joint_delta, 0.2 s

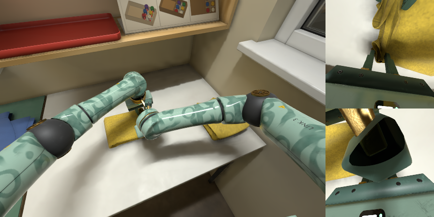R joints 78 15 -100 97 63 -91 107, 508 -8 792, 49 4 -87, 22 -97 8, 29. L joints 72 1 -70 51 77 -92 -92, 619 24 789, 20 -3 -98, -23 97 -7, 30. Torso joints 285. Base. Head -9 49. Camera 165 -11 1317, 65 -10 -75, -15 -99 0

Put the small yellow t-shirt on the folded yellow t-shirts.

R508498489498518457506500 L494496512495493543479500 B500500500
